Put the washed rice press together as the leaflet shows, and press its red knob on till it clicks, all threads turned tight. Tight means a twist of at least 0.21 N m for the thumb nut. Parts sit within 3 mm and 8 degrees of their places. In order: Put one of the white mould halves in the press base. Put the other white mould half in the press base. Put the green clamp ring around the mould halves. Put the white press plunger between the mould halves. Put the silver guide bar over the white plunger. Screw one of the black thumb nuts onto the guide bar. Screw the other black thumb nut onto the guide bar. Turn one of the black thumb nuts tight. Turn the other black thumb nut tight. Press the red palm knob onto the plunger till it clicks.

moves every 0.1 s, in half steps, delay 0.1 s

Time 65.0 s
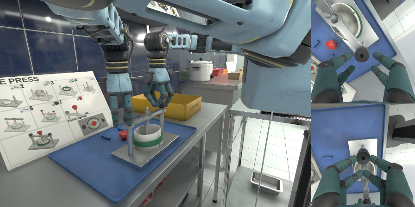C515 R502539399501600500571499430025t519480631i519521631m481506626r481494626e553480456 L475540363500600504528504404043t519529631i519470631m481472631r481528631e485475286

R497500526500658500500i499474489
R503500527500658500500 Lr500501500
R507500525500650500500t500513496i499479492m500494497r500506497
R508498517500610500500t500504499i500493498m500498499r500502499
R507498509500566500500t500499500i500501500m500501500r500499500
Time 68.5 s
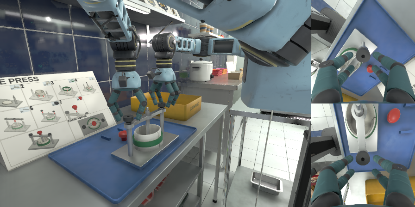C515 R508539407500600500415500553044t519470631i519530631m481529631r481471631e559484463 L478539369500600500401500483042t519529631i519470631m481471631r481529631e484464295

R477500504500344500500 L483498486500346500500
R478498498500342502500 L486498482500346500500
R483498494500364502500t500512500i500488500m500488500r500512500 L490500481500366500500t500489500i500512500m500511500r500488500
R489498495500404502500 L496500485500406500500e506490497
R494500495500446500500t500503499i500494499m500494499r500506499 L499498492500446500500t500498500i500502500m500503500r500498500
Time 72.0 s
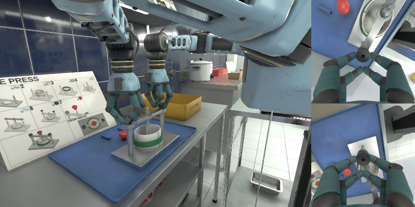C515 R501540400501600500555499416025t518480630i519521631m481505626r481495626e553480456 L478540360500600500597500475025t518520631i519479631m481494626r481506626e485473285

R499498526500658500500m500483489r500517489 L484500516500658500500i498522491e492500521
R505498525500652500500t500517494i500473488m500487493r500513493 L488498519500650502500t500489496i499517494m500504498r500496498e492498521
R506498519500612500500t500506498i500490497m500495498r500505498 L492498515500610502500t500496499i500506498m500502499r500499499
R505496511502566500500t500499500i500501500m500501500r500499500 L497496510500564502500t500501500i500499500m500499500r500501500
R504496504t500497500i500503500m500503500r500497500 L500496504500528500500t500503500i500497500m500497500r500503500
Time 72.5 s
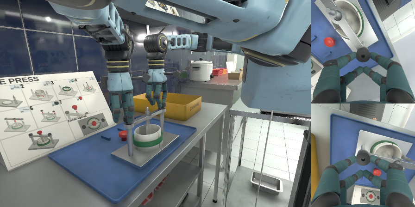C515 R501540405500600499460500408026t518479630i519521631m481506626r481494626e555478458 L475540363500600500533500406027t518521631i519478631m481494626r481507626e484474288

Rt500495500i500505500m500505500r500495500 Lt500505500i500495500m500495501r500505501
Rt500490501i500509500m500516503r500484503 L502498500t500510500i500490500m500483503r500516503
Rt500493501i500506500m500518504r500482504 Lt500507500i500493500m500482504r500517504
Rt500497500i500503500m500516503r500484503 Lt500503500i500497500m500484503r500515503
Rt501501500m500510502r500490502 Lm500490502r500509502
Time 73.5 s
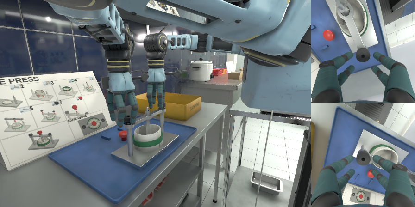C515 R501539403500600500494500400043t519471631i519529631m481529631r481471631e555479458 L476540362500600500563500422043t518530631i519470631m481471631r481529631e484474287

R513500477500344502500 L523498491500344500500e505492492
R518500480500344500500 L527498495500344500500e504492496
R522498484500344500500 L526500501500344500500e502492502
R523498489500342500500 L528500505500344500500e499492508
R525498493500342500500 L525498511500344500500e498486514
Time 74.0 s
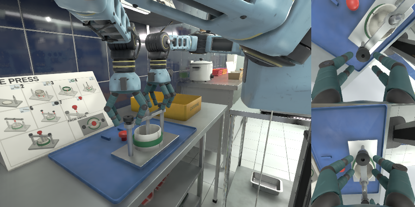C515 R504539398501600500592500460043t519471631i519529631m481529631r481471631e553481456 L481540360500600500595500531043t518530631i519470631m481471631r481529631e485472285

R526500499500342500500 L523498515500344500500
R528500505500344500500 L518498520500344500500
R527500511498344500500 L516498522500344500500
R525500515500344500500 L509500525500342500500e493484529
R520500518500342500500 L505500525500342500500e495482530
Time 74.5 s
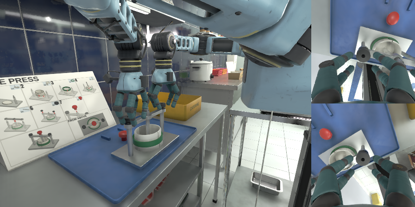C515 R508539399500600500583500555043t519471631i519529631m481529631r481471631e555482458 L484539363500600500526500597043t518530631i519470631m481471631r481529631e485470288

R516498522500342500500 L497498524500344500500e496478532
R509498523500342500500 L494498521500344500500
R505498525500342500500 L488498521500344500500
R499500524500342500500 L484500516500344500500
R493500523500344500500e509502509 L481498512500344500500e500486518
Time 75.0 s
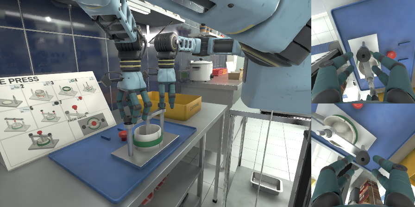C515 R510539403500600500487500599043t519471631i519529631m481529631r481471631e558484462 L482540368500600500425500566043t518530631i519470631m481471631r481529631e484466293

R490500521500344500500e506500505 L479498508500344500500e502484514
R484498516500344500500 L478498502500342500500e503484510
R483498512500342500500 L478498496500344502500e504486504
R479498508500342500500 L479498490500344502500e506484499
R477500504500342500500 L483498486500344500500
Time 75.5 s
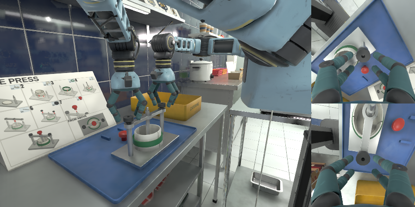C515 R506539407500600500402500522043t519471631i519529631m481529631r481471631e559484463 L477539369500600500412500453043t518530631i519470631m481471631r481529631e485463296

R478500498500342500500 L486500482500344500500
R483500494500364502500t500511500i500488500m500489500r500512500 L490498483500366500500t500488500i500512500m500512500r500488500
R489498495500404502500 L495498487500406500500
R494498497500446502500t500503499i500495499m500495499r500505499 L499498492500446500500t500497499i500506499m500506499r500494499
Rt500512495i500480492m500480492r500520492 Lt500488495i500521492m500520492r500480492
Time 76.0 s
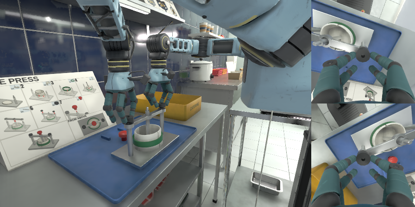C515 R503539407500600500417500444028t519478631i519522631m481521631r481479631e557485461 L475539366500600500473500404028t518522632i519477632m481480631r481520631e486462294

Rt499524488i500464480m500466481r500534481 Lt500476488i500536480m500533481r500467481
Rt499530484i500456471m500460473r500540473 Lt500470485i500543472m500538474r500461474
Rm500474481r500526481 Lm500526482r500474482
Rt500530485i500456471m500474482r500526481 Lt500471486i500543473
Rt501529486m500475483r500526482 Lr500476483
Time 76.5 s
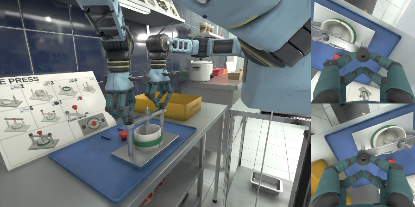C515 R502540407499600500421499439024t518481629i519521630m481505624r481495625e557485461 L475540366500600500480500402024t518520629i519480630m481495625r481505625e486461293

Ri500456472r500525482 Lt500472487i500542474m500524484r500476484
Lt500473487i500541475m500523485r500477485
R502496500t500528487i500458474m500476484r500524483 Lt500473488i500540476m500522485r500478485
Rt500527488i500459475m500477485r500523484 Lt500474488i500539477m500522486r500478486
Rt500526488i500460476m500478485r500522485 Lt500475489i500538478m500521487r500479487
Ri500461477m500479486r500521486 Li500538479m500520487r500480487
R504496500t500525489i500462478m500480487r500520487 Li500537479m500520487r500480487
Ri500462479m500481488 Lt500476490
R504496500500508500500t499524490i500463480r500519488 L504498500500508500500
R510496503500550500500 L507498507500548500500i500537480m500519488r500481488
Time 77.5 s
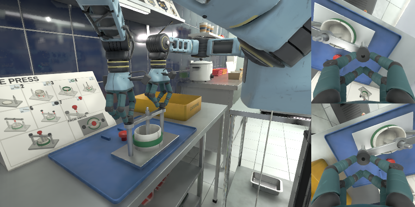C515 R502540407499600500421499438024t519480629i519521630m481505625r481495625e557485461 L475540366500600500480500402024t518520630i519480630m481495626r481505626e486461293

R517496506500598500500t500523490m500482489r500518489 L511498513500596500500e494504513
R523496507500634500500i500464481m500483489 L514498518500634500500
R528496503500652500500 L520498518500650502500
R528496497500658500500t500522491i500465482m500484490r500517490 L525498515500656502500t500477491i500536481m500518489r500482489
R527498493498660500500i500466482 L527498509500658500500
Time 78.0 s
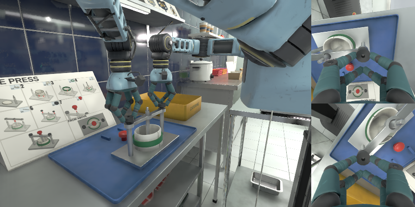C515 R505539407499600501400499497025t519480630i519521630m481505625r481495625e558485463 L476540368500600500426500433024t518520630i519480630m481495626r481505626e485463295

R524498487498660500500e504490502 L528498503500658500500i500535481e496510502
R520498482498660500500m500485491r500516491 L528498499500658500500
R516496480500658500500t500521492i499466483 L527498493500658500500
R511496477500658500500 L524498487500658500500t500477491i500534483m500517490r500483490
R505498476500658500500 L520498482500658500500e500514482
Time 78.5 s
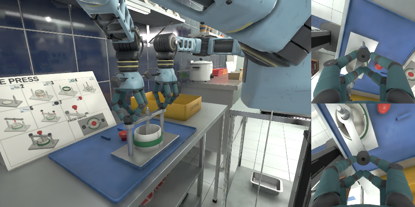C515 R510540405500600500454500589025t518480630i519521630m481505625r481494626e559483463 L481540369500600500407500537024t518521630i519480630m481495626r481505626e484465295

R501498476500660500500i499468484m500485492 L516498480500658500500e502512480
R495498475500660500500 L513498477500658500500e502514478
R490498479500660500500i499469484m500486492r500515491 L507498475500658500500t500479492i500533483m500515491r500485491e505514476
R484498482500660500500 L501498474500658500500i500532484
R481498486502660500500t501520492i499469485r500514492 L497498475500658500500i500531484m500514492r500486492
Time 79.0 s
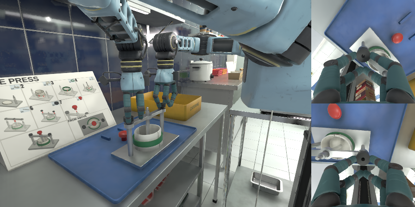C515 R509540399501600500569500573025t518480630i519520630m481505626r481494626e555482459 L484540364501600500504500600024t518521630i519480631m481495626r481505626e485469289

R479498492502660500500i499469485m500487492 L492500479500658502500t500480492i500531485
R478498498502658500500i499469485 L486500480500658502500e504512482
R477498504500658502500i499470485 L483498486500658500500
R479498510500658502500i499470485m500487493r500513493 L481498490500658500500
R482498516500660502500i499470485 L478498496500658500500
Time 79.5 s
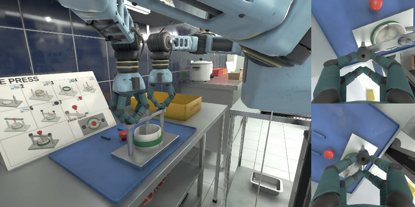C515 R504540398501600500598499480025t519480630i519520631m481505626r481494626e553481457 L481540361500600500587500550024t518521630i519480631m481495626r481505626e485472285

R486498521500660500500i499470485 L478498502500658500500e496508504
R491498523500658500500i499469485 L479498506500658502500e495504511
R495498526500658500500i499470485e508484505 L481498512500658502500e492502515
R501498526500658500500i499470485 L484498516500658502500e492502519
R505498525500652500500t500515495i499476490m500490495r500510495 L488498519500650500500t500484495i500524490m500510495r500489495e492502521
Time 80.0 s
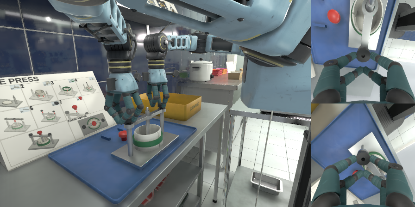C515 R501540402500600499525499403025t519480630i519521631m481505626r481494626e554480457 L477540361500600500583500444024t518521630i519480631m481495626r481505626e485473286

R508496519500612500500t500505499i500492498m500497499r500503499 L494498515500610500500t500495498i500509497m500504498r500496498
R507496511500566500500t500499500i500501500m500501500r500499500 L499496510500564500500t500501500i500499500m500499500r500501500
Rt500497500i500503500m500503500r500497500 L502496504500528502500t500503500i500497500m500497500r500503500
Rt500495500i500504500m500505500r500495500 Lt500505500i500495500m500495500r500505500
Rt500490500i500509500m500516503r500484503 Lt500509500i500491500m500484503r500516503
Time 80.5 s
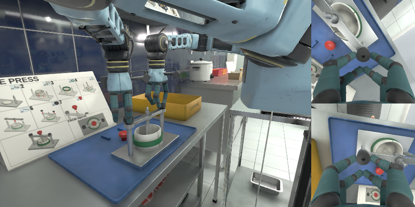C515 R501539405499600500454499411030t519478630i519523631m481507626r481492627e556477459 L475540364500600500527500404029t518523630i519477631m481493626r481507626e484474288

Rt500493501i500506500m500518504r500483504 Lt500507501m500482504r500518504
Rt500497501m500516504r500485504 Lt500503501i500496500m500484504r500516504
Rm500510502r500490502 Lm500490502r500510502
Rm500506501 Lt500499500i500501500
hold
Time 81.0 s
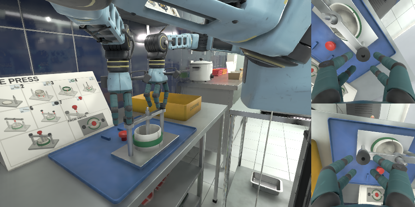C515 R501539405499600500454499411044t519470631i519530631m481526630r481474631e556477459 L475540364500600500525500403044t518530631i519470631m481474630r481526631e484474289

Rr500498500 Lm500498500r500502500
R504500500
hold
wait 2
R501500492500450500500 L507500493500452500500
R498500484500402500500 L510500485500402500500
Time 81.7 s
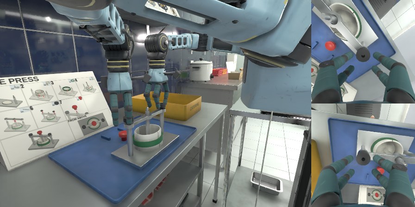C515 R501539405499600500455499411043t519471631i519530631m481529631r481471631e556477459 L475540364500600500527500404043t518530631i519471631m481471631r481529631e484474288

R500500478500362500500 L516500482502364500500e506500483
R503500476500348500500 L520498482502350500500e508494483
R509500477502344500500 L524498487502346500500e507492489
R515500477502344500500 L525498493500344500500e505492492
R520500482500344500500 L527500497500342498500e502494498
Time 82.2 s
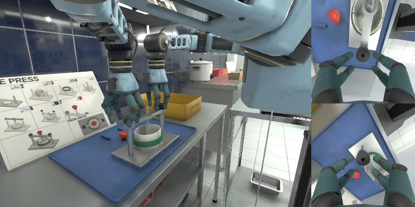C515 R501540400500600500547500412043t519471631i519530631m481529631r481471631e554479457 L478540360500600500594500465043t518530631i519471631m481471631r481529631e485473285

R524500487500342500500 L526498503500344500500e500492504
R525500491500342500500 L525498509500344500500e499488510
R527498495500342500500 L525498513500344500500e496490516
R528498501500344500500 L520500518500344500500e496484520
R527498507500344500500 L516498520500344500500
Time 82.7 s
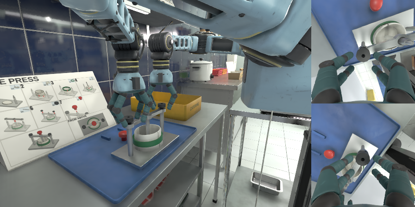C515 R506540398500600500600500503043t519471631i519530631m481529631r481471631e554481457 L482540361500600500573500568043t518530631i519471631m481471631r481529631e485471286

R525500513500344500500 L511498523500344500500
R520500516500342500500 L507498525500342500500
R516500522500342500500 L501500524500342500500e495484530
R513500524500342500500 L497500524500344500500e496480532
R507498525500344500500 L492498521500344500500
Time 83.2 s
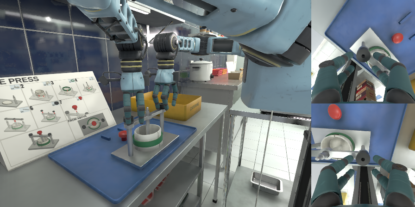C515 R509540401500600500541500591043t519471631i519530631m481529631r481471631e556483460 L484540366500600500472500596043t518530631i519471631m481471631r481529631e484469291

R503498525500342500500 L488498519500344500500
R497498524500342500500 L482498514500344500500
R492500521500342500500 L479498510500344500500e500486516
R486500519500344500500 L477498504500344502500e503484512
R482500516500344500500 L478500500500344502500e503484508
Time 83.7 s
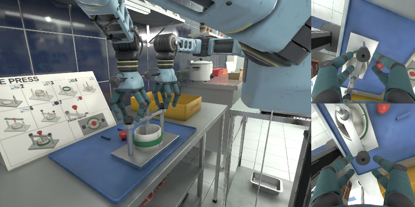C515 R509540406500600500437500577043t519471631i519530631m481529631r481471631e559484463 L480540369501600500402501518043t518530631i519471631m481471631r481529631e484466295

R481498512500342500500 L479498494500344502500e504488502
R479498506500342500500 L481498488500344500500e506488499
R478498500500342500500 L484498484500344500500e507488493
R479500494500350500500t500507500i500494500m500495500r500506500 L488500481500350500500t500494500i500506500m500505500r500495500e507488491
R485500492500384502500t500512500i500488500m500489500r500512500 L492498485500384500500t500488500i500512500m500511500r500489500
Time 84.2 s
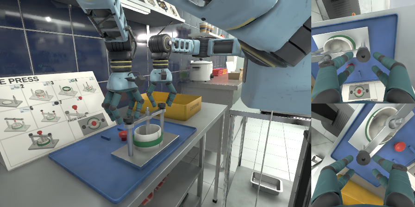C515 R504540407500600500402500478043t519471631i519530631m481529631r481471631e558485462 L476540367500600500440500420042t518530631i519471631m481471631r481529631e485463295

R492500495500426502500t500504499i500495499m500495499r500505499 L497498490500426500500m500511500r500489500
R498498498500462502500t500514495i500479493m500479493r500521493 L500498496500464500500t500492498i500513497m500512497r500487497
Rt500524489i500465482m500466483r500534483 Lt500482492i500529487m500527488r500473488
Rt500531483i500456471m500459473r500541473 Lt500472484i500542473m500537476r500463476
Rt499529485i500457472m500472481r500527481 Lt500474487i500539477m500527483r500473483
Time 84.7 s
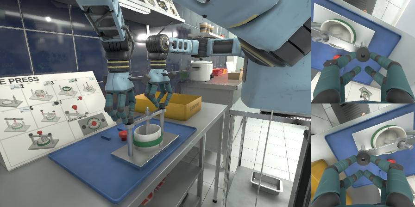C515 R502540406500600500421500438025t519480630i519521630m481505625r481495625e557486461 L475540366500600500479500402025t518520631i519479631m481493625r481506626e486461294

Rt499529486i500457474m500476484r500524484 Lt500473488i500539478m500520488r500480488
Rt499527487i500459475m500477485r500522485 Lt500474489i500538479m500519489r500481489
R502498500t500526488i500460477m500479487r500521487
Rt500525489i500461479m500480488r500520488 Lt500475489i500537480m500518489r500482489
Ri500463480m500481489r500519489 Lt500476490i500535481m500517490r500483490
Rt500524490i500464481m500482489r500518489 Lt501477491i500534483m500515491r500485491
Rt500523491i500465482m500483490r500517490 Lt501478491i500533484m500515492r500485492
Rt500522491i500466483m500484490r500516490 Lt500478492i500532485m500514493r500486493
Ri500467484m500485491r500515491 L504496500t500479492m500513493r500487493
Rt500521492i500468485m500486492r500515492 Li500531485
Rr500514492 Lt500480492i500530486m500512493r500488493
R506498503500528500500t500520492i499469485m500487492 L506496505500526500500t500481493i500529487m500510494r500489494
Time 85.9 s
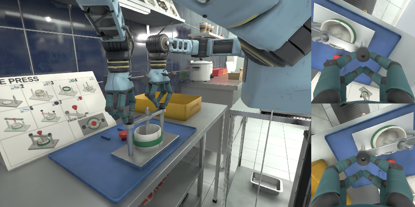C515 R502540406500600500421500438025t518480630i519521630m481505626r481495626e557486461 L475540366500600500479500402024t519520630i519479631m481495626r481505626e486461294

R513498506500574500500i499469486m500487493r500513493 L509496511500574500500t500482493i500528488m500510495r500490495
R521498506500620500500i499470486 L512498517500618500500
R526498505500646500500i499470486m500488493 L518498518500644500500t500482494r500491495e492510515
R528498501500656500500e513492511 L522498517500654500500
R527498495500658500500 L527496513500656500500
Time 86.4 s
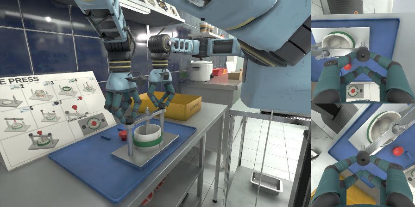C515 R505540407500600500401500487025t518480630i519521630m481505626r481494626e558485462 L476540368500600500433500426025t518520631i519479631m481494626r481506626e485463295

R525498491500658500500t501519493i499471487 L527498507500656500500t500482494i500526489m500509496e493512505
R522498486500660500500 L528498501500658500500t500483494i500525489m500508496r500492496e494510499
R518498482500660500500 L527498495500658500500i500524490r500493496e497508494
R515498477498660500500 L525498491500658500500m500507496e497512488
R509498477498660500500 L524498485500658500500t500484495m500507497r500494497e500514484
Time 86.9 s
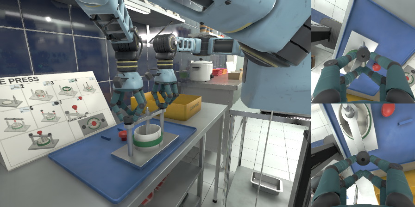C515 R509540405500600500445500583025t519480630i519521631m481505626r481494626e559483463 L481540369500600500404500527025t518521631i519479631m481494626r481506626e484465295

R503498476500658500500i499471487m500488494r500512494 L520498482500658500500i500523491m500506497e500516480
R497498475500658500500 L515498477500658500500e502514478
R492498477500660500500 L509498475500658500500
R488500481500660500500i499472487m500489494 L505498474500658500500t500485495i500523491
R484500484500660500500t500518493i499472487r500511494 L499498476500658500500i500522491m500505498r500495498
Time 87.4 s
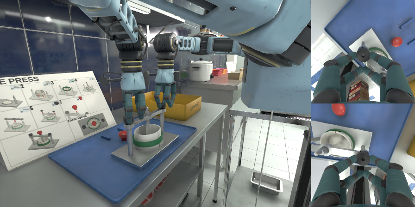C515 R509540400500600500551500586025t519480630i519521631m481505626r481494626e556482460 L484540366500600500482500598025t519521631i519479631m481494626r481506626e484468291

R481498490500658500500i499472488 L492498477500658502500e505516476
R478498496500660500500t500518494i499473488m500490494 L488498481500656502500t500486495i500521492m500504498e504512480
R478498502500660500500 L484498484500658500500r500496498e504510484
R479500506502660500500 L481498488500658500500e501512490
R481500512502658500500 L479498494500658500500e500508496
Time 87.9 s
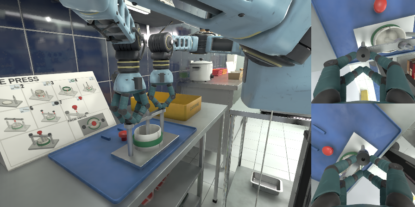C515 R505540398501600500600499491025t519480630i519521631m481505626r481494626e554481457 L482540361500600500581500559025t519521631i519479631m481494627r481506627e485472286

R484500516502658500500t500517494i499473488m500491495r500510495 L478498500500658502500
R488498521500658502500i499474489r500509495 L479498504500658502500
R493498523500660502500i499474489 L479498510500658502500
R497498526500660500500i499474489 L482498514500658500500e492504517
R503500527500660500500t500516494i499475489m500492496r500508496 L486498519500658500500e492500521
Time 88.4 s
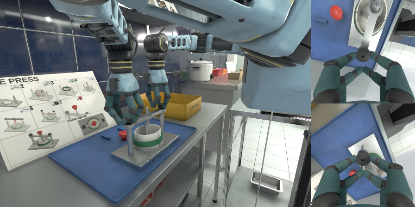C515 R501540401500600500535500406025t519480631i519521631m481506626r481494626e554479457 L477540361500600500589500454025t519521631i519479631m481494626r481506627e485474285

R506498521500634500500t500508498i499487496m500496498r500504498 L492498519500632500500t500493498i500511497m500502499r500498499
R507498513500588500500t500499500i500499500m500499500r500501500 L496496514500588500500t500501500i500501500m500499500r500499500
R505496507t500498500i500502500m500502500r500498500 Lt500502500i500498500m500498500r500502500
R504498502500516500500t500496500i500504500m500504500r500496500 Lt500504500i500496500m500496500r500504500
Rt500491500i500509500m500515502r500485502 Lt500509499i500490499m500486502r500515502
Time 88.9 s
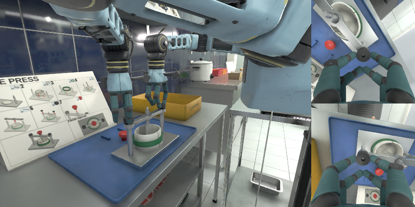C515 R501540405500600500456500410029t519478631i519522631m481507627r481493627e555478458 L475540364500600500527500404029t519523631i519478632m481492627r481507627e484474288

Rt500491500i500509500m500517503r500483503 Lt500509499m500483503r500518503
Rt500496500i500504500m500516503r500484503 Lt500504500i500496499m500484503r500516503
Rm500511502r500489502 Lm500489502r500511502
Rm500507502r500493502 Lt500498501
Rr500496501 Li500501500m500496501r500504501
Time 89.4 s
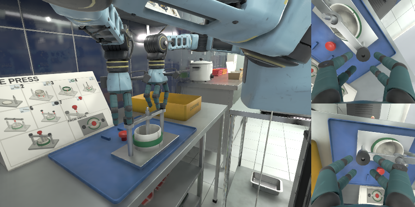C515 R501540405500600500454500411044t519470631i519530631m481526630r481474630e555478458 L475540364500600500526500403044t519531631i519470630m481474630r481527630e484474288

Lt500499500
hold
Rm500501500
L502500500
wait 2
R501498494500454500500 L507500493500454502500
R499498488500410500500 L509498487500408502500
R500498480500374500500 L514498481500372500500
